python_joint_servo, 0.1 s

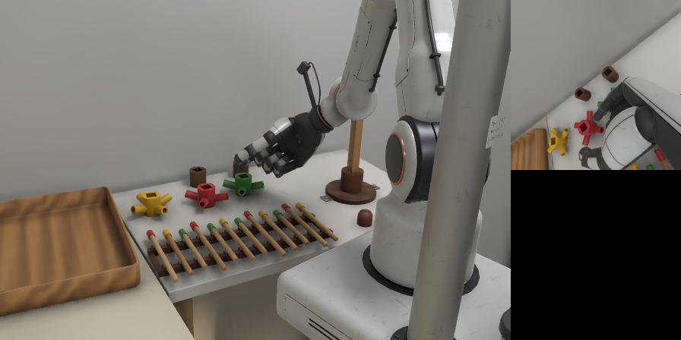R joints 34 27 124 74 50 -47, 601 -88 122, 32 85 -41, 66 -51 -55, 37, tips 21 26 176, 21 107 178, 9 62 105, -14 57 94, -31 55 84. Torso joints 539. Base. Camera -327 658 617, 70 -59 -40, -64 -77 2
arm.servo_j([0.594, 0.463, 2.162, 1.286, 0.864, -0.822])
arm.gripper.move(0.037)
arm.move_thumb(0.021, 0.026, 0.176)
arm.move_index(0.021, 0.107, 0.178)
arm.move_middle(0.009, 0.062, 0.105)
arm.move_ring(-0.014, 0.057, 0.094)
arm.move_little(-0.031, 0.055, 0.084)
torso.move(0.539)
base.move(0.000, 0.000, 0.000)

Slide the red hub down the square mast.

arm.servo_j([0.509, 0.471, 2.108, 1.309, 0.795, -1.013])
arm.move_index(0.021, 0.108, 0.178)
arm.move_ring(-0.014, 0.057, 0.093)
arm.move_little(-0.030, 0.056, 0.084)
